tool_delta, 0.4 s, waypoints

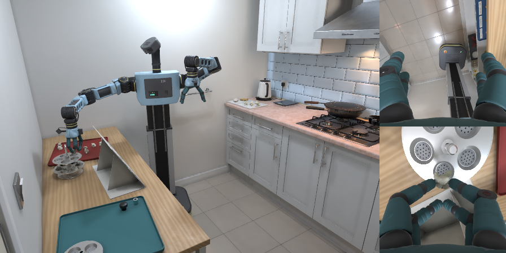R -670 595 1357, 0 100 1, -2 -1 100, 18, tips 19 -17 130, 19 17 131, -19 8 128, -19 -8 128. L 9 352 1480, 0 100 0, -98 0 -21, 112, tips 19 66 131, 19 -66 131, -19 -66 131, -19 66 131. Base. Camera 760, -1 33 94, 100 3 0

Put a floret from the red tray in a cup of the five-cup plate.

R500500510500500501486t500505498i500490497m500499500r500501500 L500500500500500500500 B500500500
